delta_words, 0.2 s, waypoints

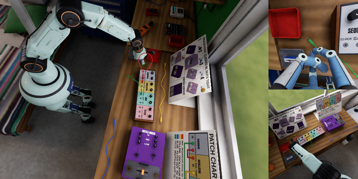R 110 813 615, 26 96 10, -63 25 -74, 12, tips 0 27 100, 3 3 143, -9 3 147. Base. Camera 1759, 6 90 42, 100 -6 0

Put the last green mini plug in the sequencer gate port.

R left 15 up 9 near 11 tipnear 4 ccw 16 tipright 9 close 3t500500500i501499501m505499497 B500500500
